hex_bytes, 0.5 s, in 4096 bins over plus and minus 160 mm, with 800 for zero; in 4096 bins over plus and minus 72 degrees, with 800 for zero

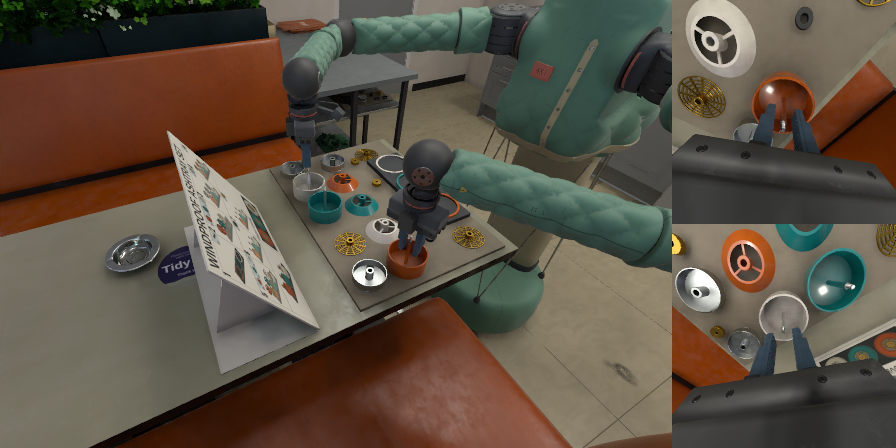R -74 479 773, 0 100 0, 9 0 -100, 24. L 164 529 504, 0 100 0, 76 0 -65, 24. Base. Camera 1351, 1 68 74, 100 -1 0

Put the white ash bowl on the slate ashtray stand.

8047FE7FC800800800C8680780682D800800800FFC800800800
